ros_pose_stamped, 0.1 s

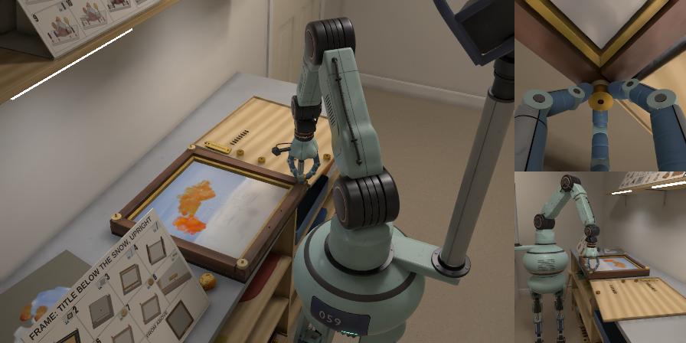R -390 -279 74, 0 2 -100, -98 -22 0, 19, tips 0 -17 145, 16 8 145, -16 9 145. Base. Camera 953 181 1110, -74 -34 -59, -43 90 1
pose: {position: {x: -0.3899, y: -0.2786, z: 0.0736}, orientation: {x: -0.781, y: 0.625, z: 0.009, w: 0.008}}
gripper: {position: 0.0195}
thumb: {thumb_x: 0.0000, thumb_y: -0.0169, thumb_z: 0.1454}
index: {index_x: 0.0164, index_y: 0.0082, index_z: 0.1448}
middle: {middle_x: -0.0157, middle_y: 0.0088, middle_z: 0.1453}
base: {forward: 0.0000, left: 0.0000, turn_left: 0.000}

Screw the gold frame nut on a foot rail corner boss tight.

pose: {position: {x: -0.3920, y: -0.2795, z: 0.0746}, orientation: {x: -0.664, y: 0.748, z: 0.008, w: 0.003}}
gripper: {position: 0.0041}
thumb: {thumb_x: 0.0000, thumb_y: 0.0034, thumb_z: 0.1343}
index: {index_x: -0.0086, index_y: -0.0036, index_z: 0.1289}
middle: {middle_x: 0.0074, middle_y: -0.0060, middle_z: 0.1293}
base: {forward: -0.0001, left: 0.0000, turn_left: 0.000}
